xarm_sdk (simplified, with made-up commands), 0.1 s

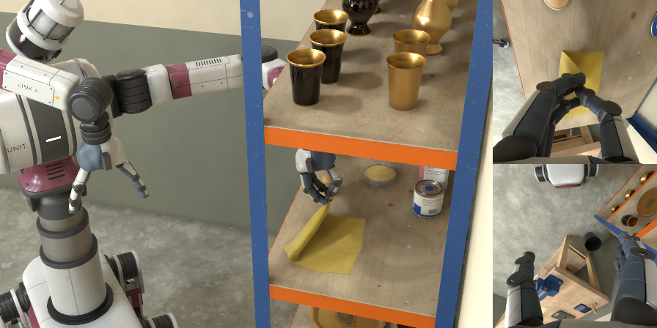R 458 43 258, 0 0 -100, 0 100 0, 126, tips 0 -75 145, 23 74 147, 0 74 147, -23 74 147. L 494 564 94, 17 17 -97, 67 70 24, 0, tips 0 8 146, 23 6 144, 0 -8 149, -23 4 144. Camera 1776 -242 1194, -76 35 -55, 45 89 -4
right.set_servo_cartesian([458.3, 42.8, 257.8, 180.0, 0.1, 180.0])
right.set_gripper_position(850)
right.move_thumb(0.0, -75.3, 145.1)
right.move_index(23.0, 73.6, 146.7)
right.move_middle(0.0, 73.6, 146.7)
right.move_ring(-23.0, 73.6, 146.7)
left.set_servo_cartesian([494.1, 564.0, 94.3, 166.1, 0.3, 135.9])
left.set_gripper_position(0)
left.move_thumb(0.0, 7.8, 145.6)
left.move_index(23.0, 6.1, 143.7)
left.move_middle(0.0, -8.1, 148.9)
left.move_ring(-23.0, 3.8, 144.0)

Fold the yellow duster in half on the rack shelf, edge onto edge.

right.set_servo_cartesian([458.2, 42.9, 257.9, 180.0, 0.0, 180.0])
left.set_servo_cartesian([503.4, 587.2, 81.4, 169.6, 0.1, 136.5])
left.move_thumb(0.0, -6.4, 138.5)
left.move_index(23.0, 6.8, 143.5)
left.move_middle(0.0, 5.5, 143.6)
left.move_ring(-23.0, 4.3, 143.7)
